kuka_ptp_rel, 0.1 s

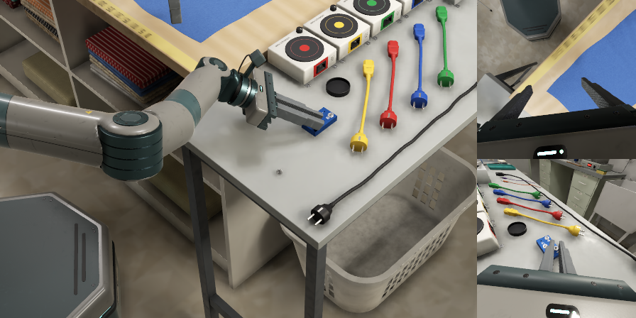R joints 97 33 -114 102 -152 64 100, 819 -189 31, 84 -7 -53, -8 -100 0, 11. L joints 101 37 -85 110 103 -98 74, 550 162 129, 0 0 -100, 0 100 0, 128. Torso joints 595. Camera 546 -1374 1235, 6 67 -74, 99 -13 -4

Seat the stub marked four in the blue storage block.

R: PTP_REL {A1 0.00, A2 0.01, A3 -0.01, A4 0.06, A5 0.00, A6 0.05, A7 0.00}
R: GRIP(21.4)
